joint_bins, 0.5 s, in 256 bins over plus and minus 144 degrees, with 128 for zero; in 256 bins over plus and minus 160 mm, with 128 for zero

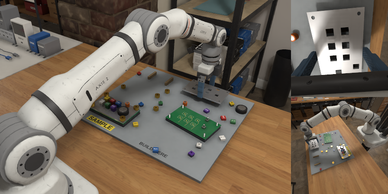R joints 3 65 49 0 66 -97, 791 -45 901, 0 0 -100, 100 6 0, 96. Torso joints 539. Base. Camera -94 -450 1508, 64 52 -57, 63 -78 0

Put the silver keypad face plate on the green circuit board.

132 116 150 128 118 128 195 128 128 128 128
